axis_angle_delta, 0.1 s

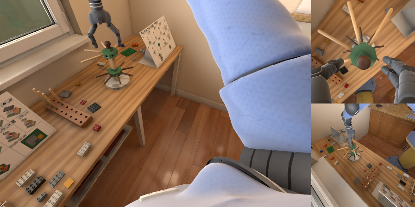R 974 -92 299, 0 0 -100, -18 -98 0, 108, tips 0 -66 177, 15 65 178, -15 64 178. Base. Camera 129 -34 688, 59 -26 -76, -40 -91 0

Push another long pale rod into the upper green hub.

position: -0.1 0.0 1.2; gripper: 9.2; thumb: 0.0 1.0 0.0; index: 0.0 -1.0 0.0; middle: 0.0 -1.0 0.0
base: 0.0 0.0 0.0
